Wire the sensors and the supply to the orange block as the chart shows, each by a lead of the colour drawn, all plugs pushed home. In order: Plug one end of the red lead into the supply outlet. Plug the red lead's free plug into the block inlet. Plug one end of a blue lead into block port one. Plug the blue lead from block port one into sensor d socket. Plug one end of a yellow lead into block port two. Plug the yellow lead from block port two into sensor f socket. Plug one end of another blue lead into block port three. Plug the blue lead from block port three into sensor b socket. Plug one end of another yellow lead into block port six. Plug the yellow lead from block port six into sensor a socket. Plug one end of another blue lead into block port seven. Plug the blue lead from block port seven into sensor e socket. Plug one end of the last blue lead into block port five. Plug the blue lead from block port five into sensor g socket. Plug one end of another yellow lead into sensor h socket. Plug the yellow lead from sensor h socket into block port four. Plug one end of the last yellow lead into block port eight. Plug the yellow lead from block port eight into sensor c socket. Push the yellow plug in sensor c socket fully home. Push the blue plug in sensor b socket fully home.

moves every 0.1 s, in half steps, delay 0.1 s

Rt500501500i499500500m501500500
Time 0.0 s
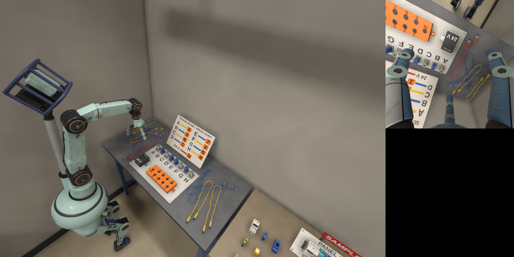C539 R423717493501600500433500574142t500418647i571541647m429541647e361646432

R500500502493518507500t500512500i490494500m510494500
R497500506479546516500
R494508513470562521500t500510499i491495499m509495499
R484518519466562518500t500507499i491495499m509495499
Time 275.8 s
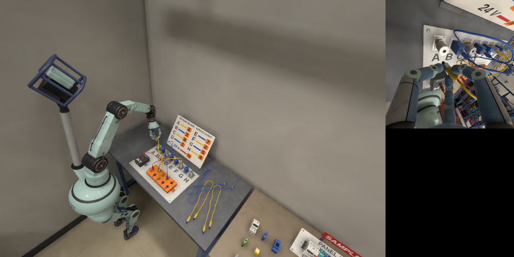C539 R446762531525583450544444430017t500477646i512505646m487506646e393668495

R504526499
R499516496
R498506498
R500502500
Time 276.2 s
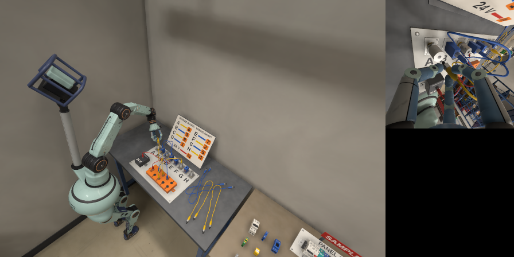C539 R448767530531576442539435435017t500477646i512505646m487505646e394674501

hold
hold
hold
R501508508498500498500
R501514516496500497500
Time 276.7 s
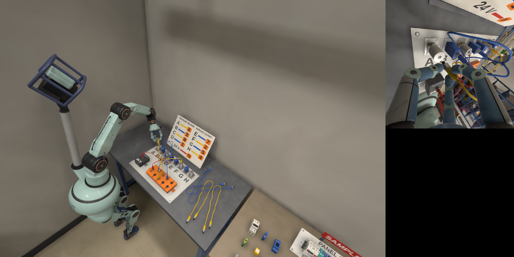C539 R448767531531575442538434435017t500477646i512505646m487505646e395675502

R502514513496500497500
R501510504
R500508498
R499506496
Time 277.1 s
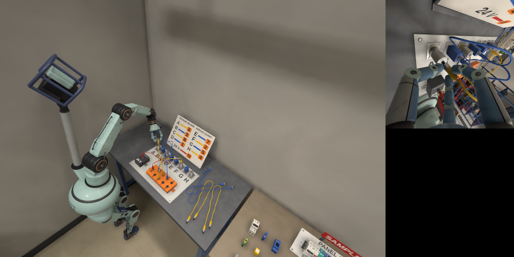C539 R449770532532574441538433436017t500477646i512505646m487505646e395677504

R499506494
R499506494
R500504498
R500504502
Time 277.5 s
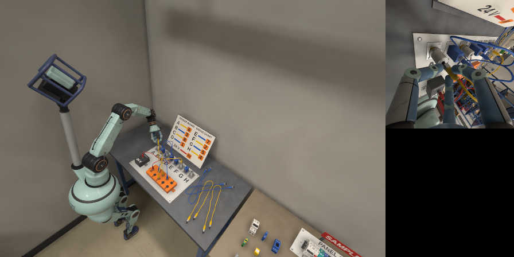C539 R448771531532574441538432436018t500477646i512506646m487506646e395677504

hold
hold
R502502500
hold
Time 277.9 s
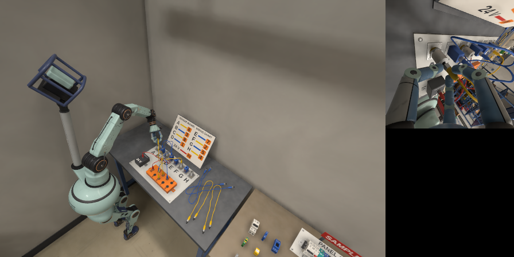C539 R448771531532574441538432436018t500477646i512506646m487506646e395677504

hold
hold
R500504500
R500508502
R500510502
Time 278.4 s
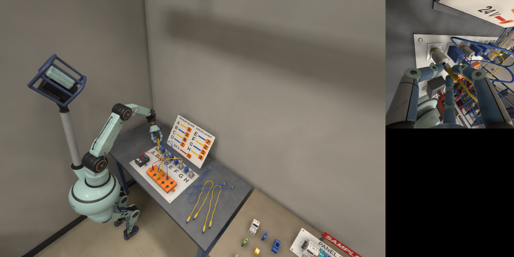C539 R448772532532574441537432437018t500477646i512507646m487507646e395678504

R500512500
hold
hold
hold
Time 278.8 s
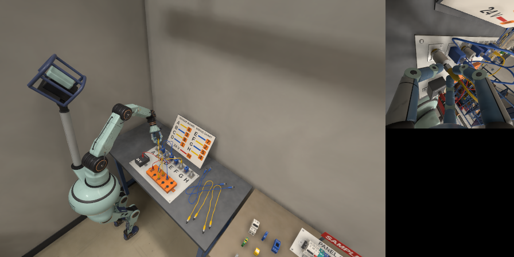C539 R448772532532574440537432437019t500477646i512508646m487508646e395678504

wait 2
R500502500502500502500i495498498m505498498
R500498500506500503500i499500500m501500500
R502494498521500510500t500498500i502501500m498501500
R503494496537500519500t500497500i503502500m498502500
R504494491550500528500t500501500
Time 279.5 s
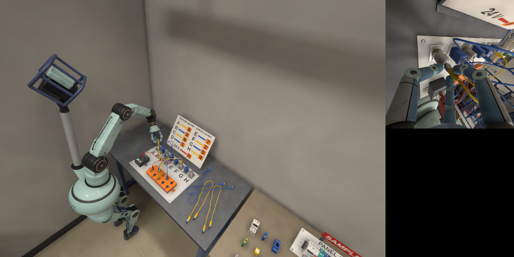C539 R448772532528581449541442430022t500476646i514508647m486509647e396672498

R504494489557500531500t500502500m499501500
R506494487557500531500t500502500
R508496487552500528500i503502500m496502500
R508498489537502519500i504502500
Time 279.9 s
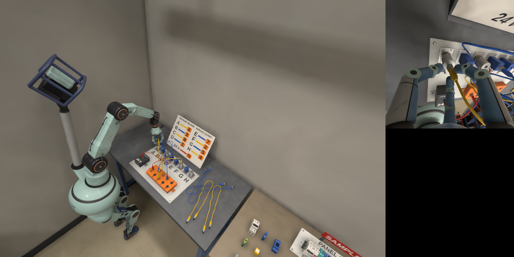C539 R449771530508599485550484415024t500477646i516510646m484510647e397662483

R505498493522502512500
R502500498511500506500m498501500
hold
Ri501500500m499500500
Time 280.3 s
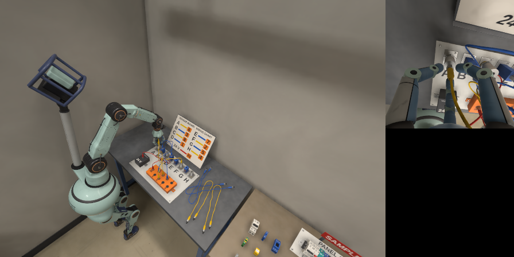C539 R450771530500600500550500414029t500477646i519511646m481512646e397661479

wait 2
R500500498t500505500i496498500m504497500
R499500496
Rt500505500i496498500
R500502500t500505500i496498500m504498500
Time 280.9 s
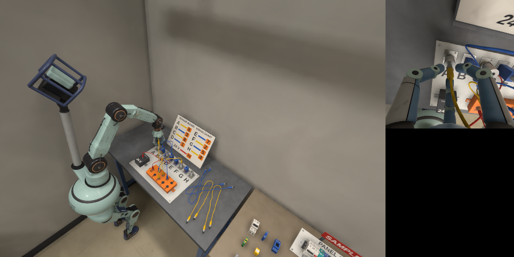C539 R449771529500600500550500414022t500481646i517510647m483510647e397660479

Rt500505500i496498500m504498500
R500502500t500505500i496497500m504498500
R500502500t500505500i496497500m504497500
R500504500t500505500i496497500m504497500
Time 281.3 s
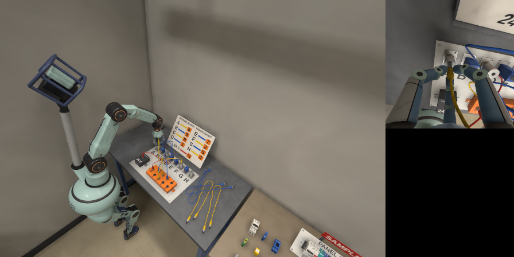C539 R450772529500600500550500414013t500487647i513508647m487507647e397660479

R500506502496500497500t500501499i499499499m501499499
R499508504492500497500t500512492i483490489m517491489
R499512504t500524484i470483475m530483475
R500516502498500500500t500531477i462479463m538478463
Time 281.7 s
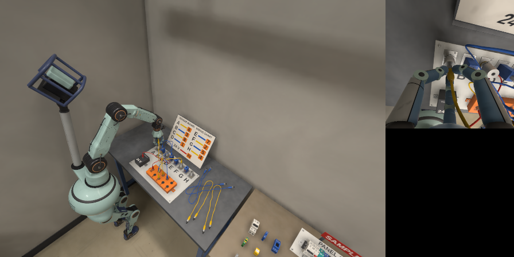C539 R449772530501600497550497414009t500489646i512507646m488507646e397661481

R498516498t500529479i463479465m537479465
R499518496
R500518498
R500518502
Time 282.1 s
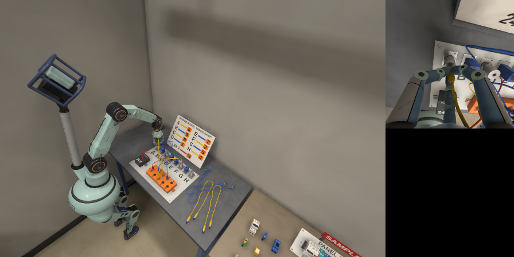C539 R449774530502600497550496414006t500491644i511506645m489506645e398662481

R500514500
hold
R500512498
R500508498
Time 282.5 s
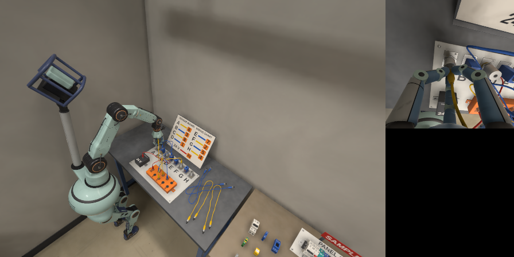C539 R449774530502600497550496414006t500491644i511506645m489506645e398662481

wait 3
R500506498t500515492i479488486m522488486
R500502498t500501500i499500500m501500500
R500500498t500498500i501501500m498501500
R500500500t500496500i503502500m497502500
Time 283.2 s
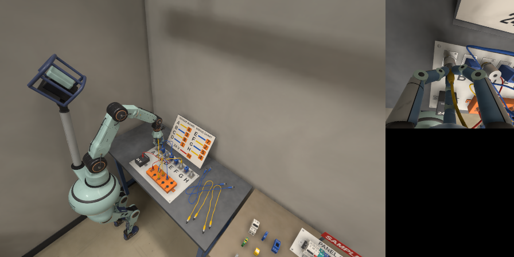C539 R449774530502600497550496414008t500490645i511506646m489506646e398662481

R500498500t500493500i505503500m495503500
R500492500t500491500i506504500m494504500
R500480500t500493501
R500466500i502502501m498502501
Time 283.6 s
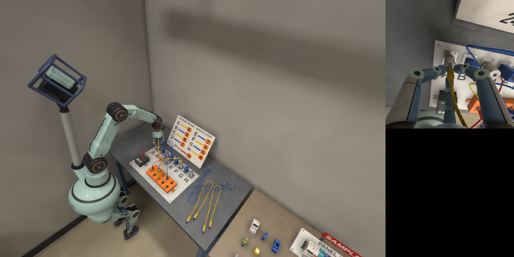C539 R449773530502600497550496414023t500481645i517510646m483510646e397661480

R502446500
R502428500
R500412500
R500406500
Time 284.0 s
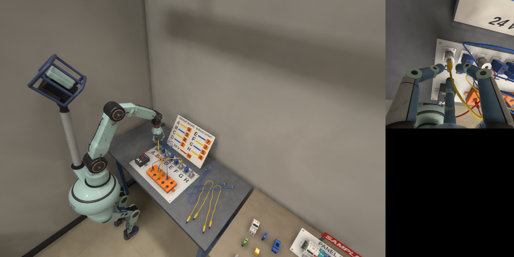C539 R449759530502600497550496414027t500479646i518511647m482511647e393657476

R500416500
R500434500
R500462500
hold
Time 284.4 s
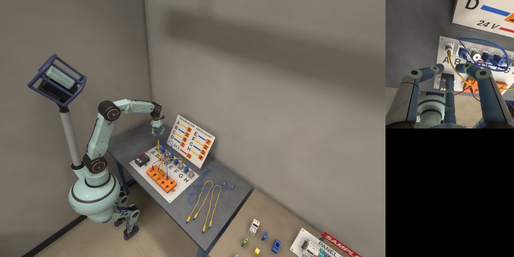C539 R449742530502600497550496414027t500479646i518511647m482511647e389654473

hold
hold
hold
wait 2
B499498500
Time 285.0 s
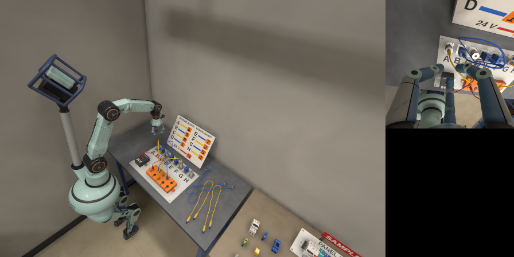C539 R449742529502600497550496414027t500479646i518511647m482511647e389654473

B499495500
B498492500
B498490500
B497487500
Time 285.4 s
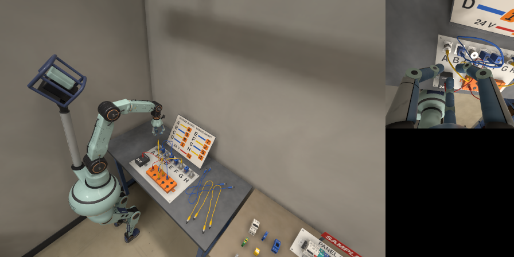C539 R451742527502600496550496414027t500479646i518511647m482511647e391654470

B497485500
B496483500
B496480500
B496478500
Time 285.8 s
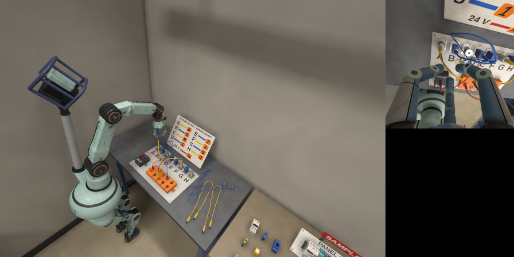C539 R455742521502600496550496414027t500479646i518511647m482511647e396654464

B495476500
B494474500
B494472500
B494471500
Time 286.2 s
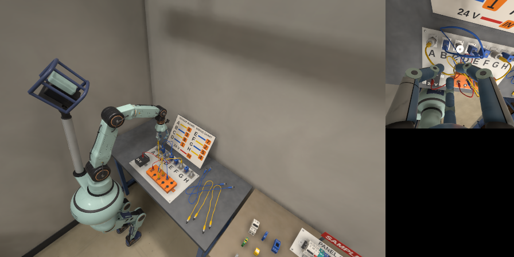C539 R462742511502600496550496414027t500479646i518511647m482511647e403654455

B494469500
B493467500
B493466499
B492465499
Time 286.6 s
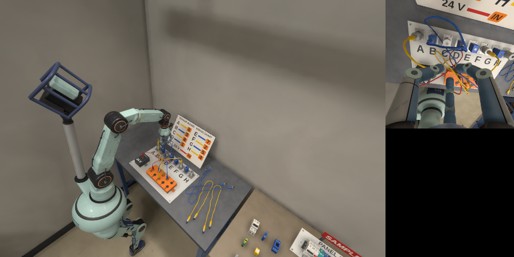C539 R470742501502600496550496414027t500479646i518511647m482511647e409654446

B492464500
B492463500
B492462500
B492461500
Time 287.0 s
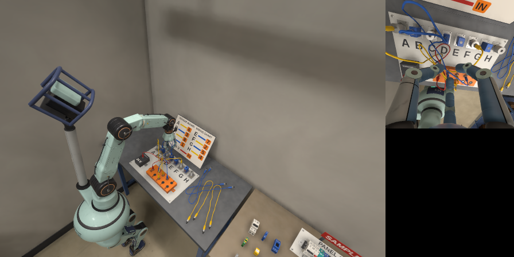C539 R481742486502600496550496413027t500479646i518511647m482511647e421654429

B492460500
B492461500
B492460500
B492460500
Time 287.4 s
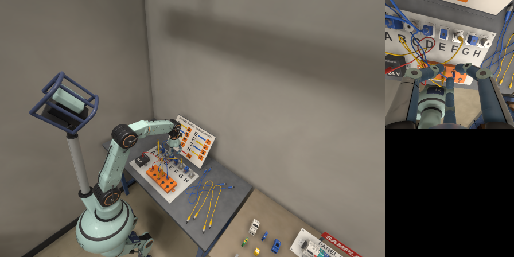C539 R491742472502600496550496413027t500479646i518511647m482511647e432654415

B492461500
B492462500
B492462500
B492462500
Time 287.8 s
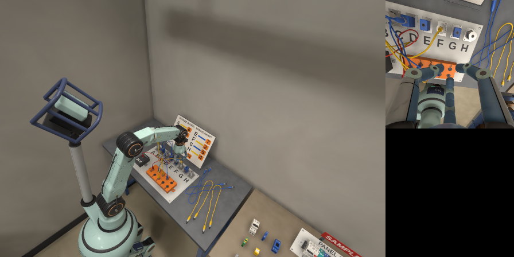C539 R502742458502600496550496413027t500479646i518511647m482511647e442654401

B492462500
B492464500
B492466500
B493467499
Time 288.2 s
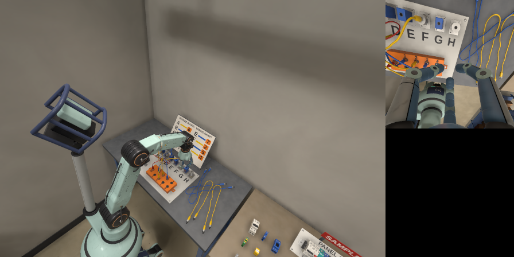C539 R510742445502600497550496413027t500479646i518511647m482511647e449654391

B494468499
B494469500
B494471500
B494473500
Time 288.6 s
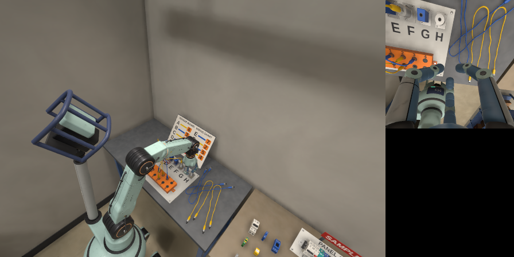C539 R520742433501600497550496413027t500479646i518511647m482511647e460654376

B494475500
B495477500
B496479500
B496482500
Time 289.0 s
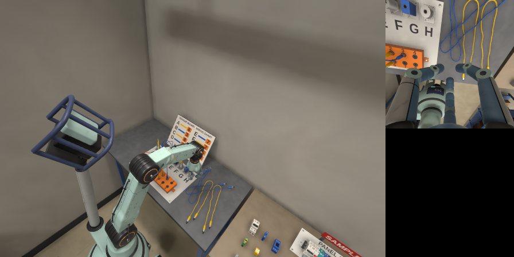C539 R526742424502600497550496413027t500479646i518511647m482511647e466654368

B497484500
B497486500
B498488500
B498491500
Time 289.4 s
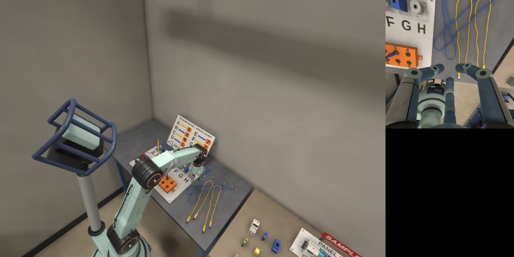C539 R529742419502600497550496413027t500479646i518511647m482511647e469654363

B499494500
B499496500
hold
hold
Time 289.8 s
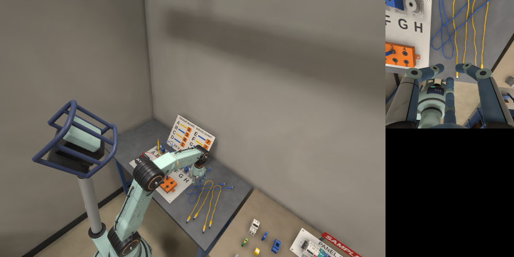C539 R531742417502600497550496413027t500479646i518511647m482511647e471654361

hold
hold
hold
R500500500498494498500
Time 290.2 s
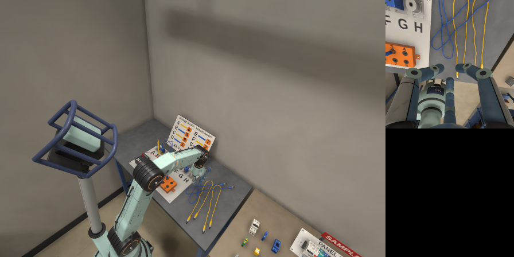C539 R531742417502600496550496413027t500479646i518511647m482511647e471654361

R500500502491468492500
R500500502483438485500
R501502504479424484500
R505500507476422485500
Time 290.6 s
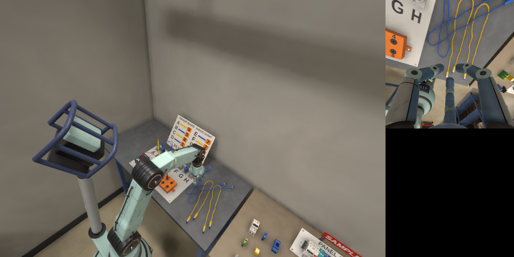C539 R531742418514598489578482440027t500479646i518511647m482511647e469654362

R511500508472424487500
R515502509472426489500
R518502512469424490500
R522502514467424492500
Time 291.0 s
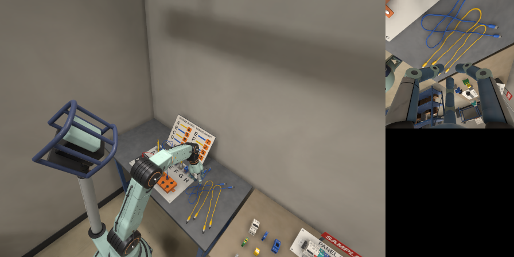C539 R535742420531593481595468498027t500479646i518511647m482511647e467655365

R528502515467428494500
R531502518467428494500
R535504521462428495500
R537504521462430497500
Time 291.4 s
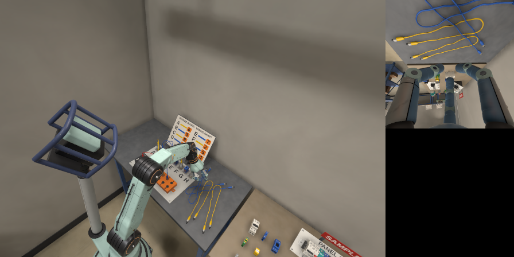C539 R542743423547586478578471556027t500479646i518511647m482511647e468657369

R542504524462430497500
R544504524460430497500
R544504524458432496500
R546504525458434498500
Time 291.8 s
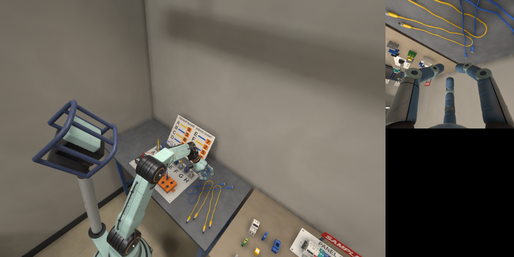C539 R552743429560578481537494593027t500479646i518511647m482511647e471660373

R546504525456434498500
R546506525456434498500
R547510523456434498500
R545514523454434497500
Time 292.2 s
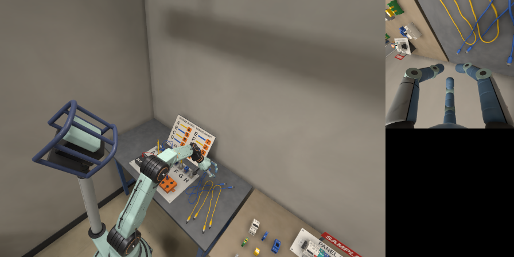C539 R562745435569572487488528595027t500479646i518511647m482511647e475664377

R543522522454436496500
R539530521454436496500
R535542519452436495500
R534554514450438495500
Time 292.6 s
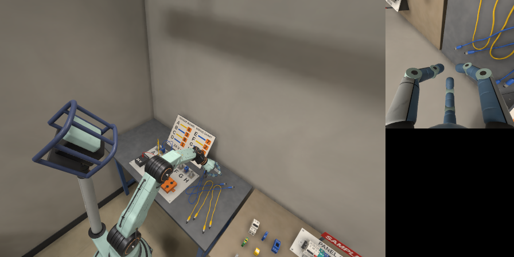C539 R571751440574567497450559564027t500479646i518511647m482511647e479668380

R528568511450438495500
R523576510452438495500
R519580508452440495500
R517578507458444494500
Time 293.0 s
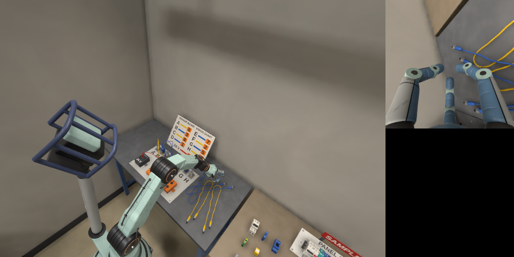C539 R577767443576564507435576510027t500479646i518511647m482511647e485675384

R513568505474466497500
R510556502490488498500
R506540501
R504526499
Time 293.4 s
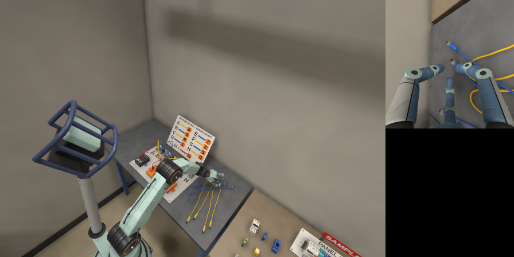C539 R579778444576564511437577490027t500479646i518511647m482511647e489680386

R502514498
R500504500
hold
hold
hold
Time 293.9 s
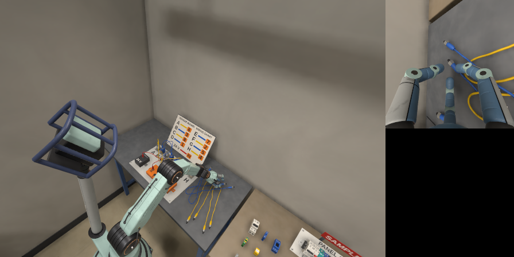C539 R579781444576564511437577491027t500479646i518511647m482511647e490682387

hold
hold
R502500500
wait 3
R513512505
R527524509
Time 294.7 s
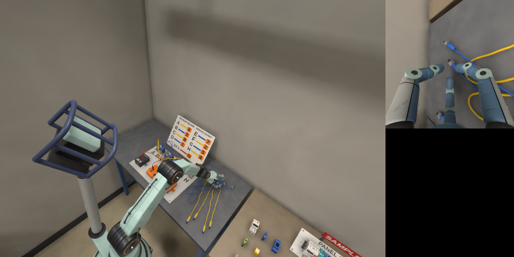C539 R581782444576564511437577491027t500479646i518511647m482511647e491684388

R525530507
R514526503
R506522501
R506518501
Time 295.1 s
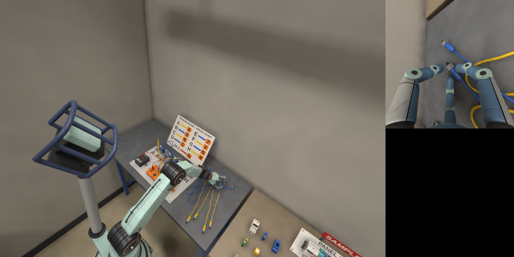C539 R584787445576564511437577491027t500479646i518511647m482511647e493688389

R506516501
R504514501
hold
hold
